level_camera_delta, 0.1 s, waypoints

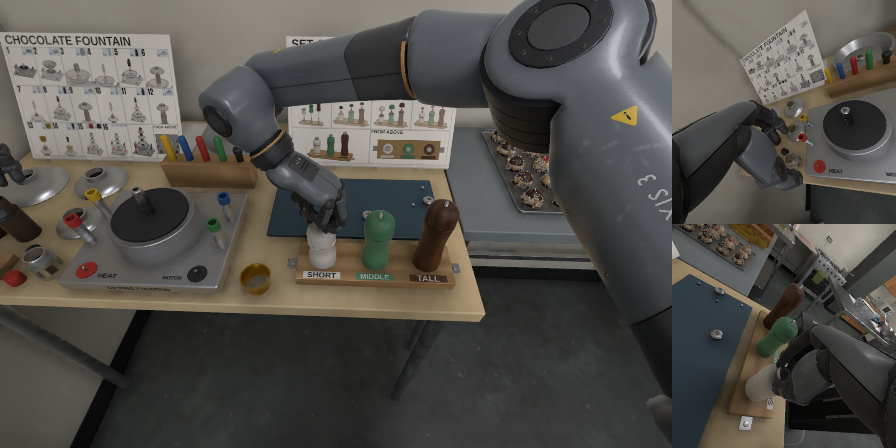R -27 402 364, -1 100 0, 94 1 -33, 17, tips 17 29 123, 25 63 124, 6 63 125, -14 43 56. L -444 288 311, -1 100 0, 47 1 -88, 60, tips 16 -8 124, 27 -85 125, 6 -85 125, -13 -40 66. Base. Head 0 49. Camera 1395, 0 75 66, 100 0 0

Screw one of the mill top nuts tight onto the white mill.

R501501500499530500485t502515496i499493499m500493497r500500500 L499500500500501500501t500500500i500500500m500499500r500500500 B500500500
